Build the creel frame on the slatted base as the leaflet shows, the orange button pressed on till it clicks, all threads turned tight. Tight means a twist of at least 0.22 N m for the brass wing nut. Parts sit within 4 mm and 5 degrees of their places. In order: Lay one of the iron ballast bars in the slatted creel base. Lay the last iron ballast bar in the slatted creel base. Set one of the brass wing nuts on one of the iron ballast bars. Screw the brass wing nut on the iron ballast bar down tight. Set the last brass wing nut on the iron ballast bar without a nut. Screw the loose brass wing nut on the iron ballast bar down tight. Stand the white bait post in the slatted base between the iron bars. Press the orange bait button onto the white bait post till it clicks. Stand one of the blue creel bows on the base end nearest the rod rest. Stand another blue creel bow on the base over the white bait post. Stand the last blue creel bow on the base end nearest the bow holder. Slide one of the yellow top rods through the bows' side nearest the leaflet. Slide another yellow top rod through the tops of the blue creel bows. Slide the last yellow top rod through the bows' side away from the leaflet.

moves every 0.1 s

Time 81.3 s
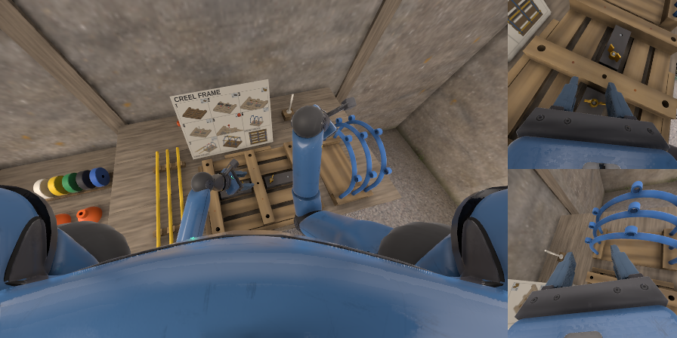C563 R564619356553564556556522420066e546646278 L495678328563570535550499413052e443650230 E500563

hold
hold
hold
L492500495
L483500490
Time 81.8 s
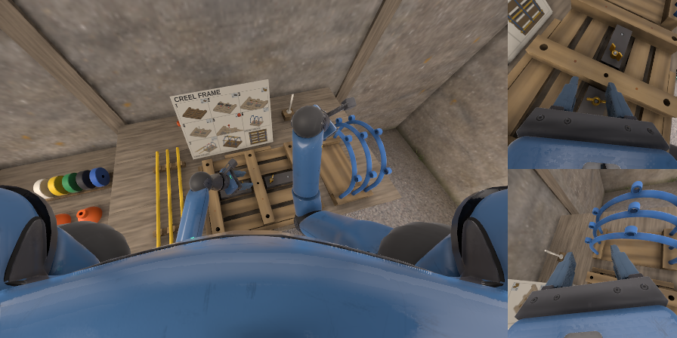C563 R564619356553564556556522420066e546646278 L493678328563569535550499413052e444650229 E500563

L476500494
L474501503
L482501514
L494500522
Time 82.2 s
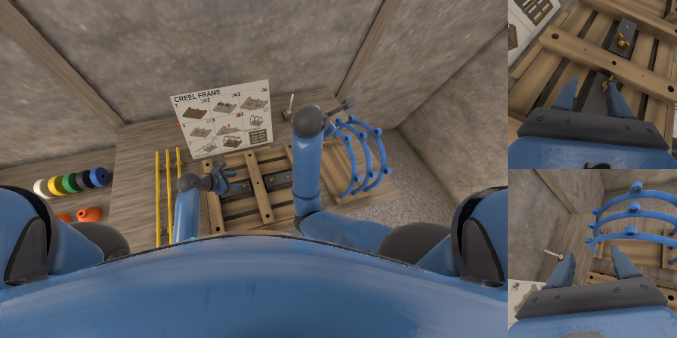C563 R564619356553564556556522420066e546646279 L484678329563569535549499413053e447650230 E500563

L507501521
L516501515
L523501504
L526501495
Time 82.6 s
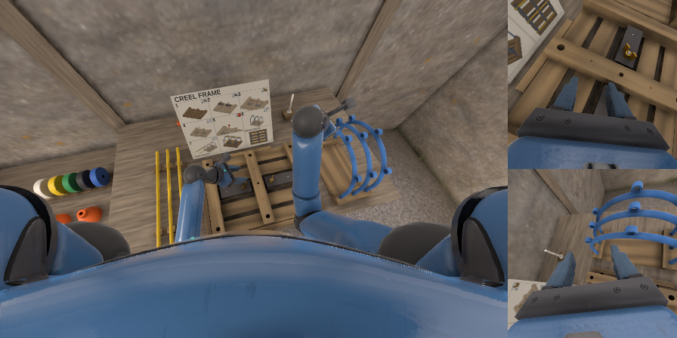C563 R565619356553564556556522420066e546646278 L490678335563570535549499413052e446651236 E500563

L517501485
L505500478
L493500479
L484501485
